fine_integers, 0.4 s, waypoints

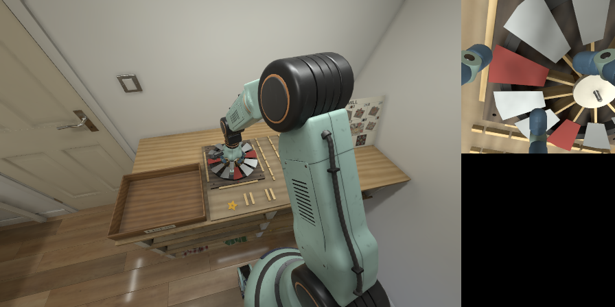R 479 94 942, -1 0 -100, 97 -23 0, 73, tips 0 -52 147, 36 21 144, -34 20 142. Base. Head -12 50. Camera 44 194 1561, 63 -13 -77, -21 -98 0
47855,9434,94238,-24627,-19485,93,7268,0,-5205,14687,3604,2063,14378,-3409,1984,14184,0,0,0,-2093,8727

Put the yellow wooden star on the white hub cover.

42435,10762,94246,-24334,-19797,125,5058,0,-3449,13548,2707,1615,13265,-2779,1590,13188,-12,-7,0,-2092,8727
